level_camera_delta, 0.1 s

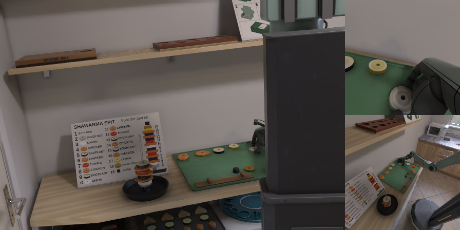R 357 729 1755, -36 93 1, 3 -1 100, 31, tips 21 21 134, 21 91 136, 8 52 85, -14 49 75. Base. Camera 1617, -3 28 96, 100 9 0

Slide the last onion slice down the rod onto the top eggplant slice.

R500498499500500500485t500504499i501496498m500500496r500500497 B500500500
